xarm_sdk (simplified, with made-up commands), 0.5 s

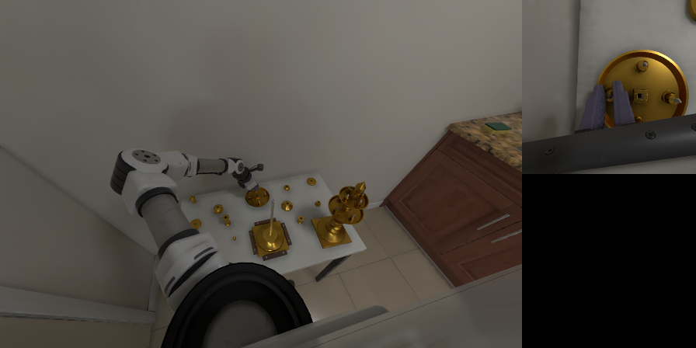R 778 -129 37, 11 -42 -90, -96 -26 0, 12. Base. Head -14 48. Camera 246 -19 741, 65 -16 -74, -25 -97 0
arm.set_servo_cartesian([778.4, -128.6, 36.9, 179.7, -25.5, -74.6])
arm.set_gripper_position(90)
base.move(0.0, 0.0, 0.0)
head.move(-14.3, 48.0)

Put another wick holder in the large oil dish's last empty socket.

arm.set_servo_cartesian([778.3, -128.7, 27.7, 179.7, -25.5, -74.1])
arm.set_gripper_position(167)
